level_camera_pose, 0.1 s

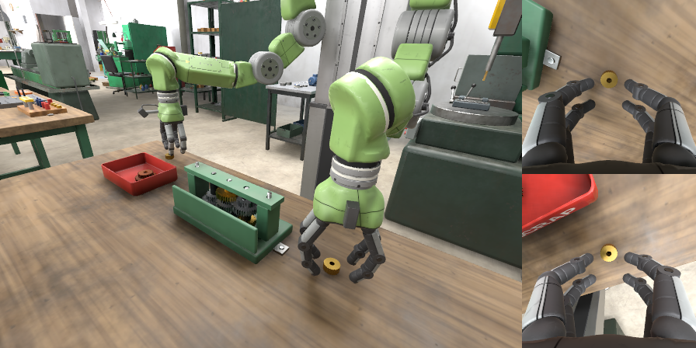R -277 300 802, 0 100 0, -52 0 85, 43, tips 18 -29 146, 18 30 146, -18 30 146, -18 -29 147. L 127 301 307, 0 100 0, 98 0 -21, 42, tips 18 29 146, 18 -29 146, -18 -29 146, -18 29 146. Base. Camera 1176, 1 44 90, 100 -3 0
R431575450500600500448500585043t500500500i500500500m500500500r500500500 L532575327500600500598500479042t500500500i500500500m500500500r500500500 B500500500

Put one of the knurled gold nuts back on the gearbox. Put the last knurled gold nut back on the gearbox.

R431579450500600500448500585037t500504500i500497500m500497500r500504500 L532579327500600500598500479026t500494499i500508499m500508499r500493499
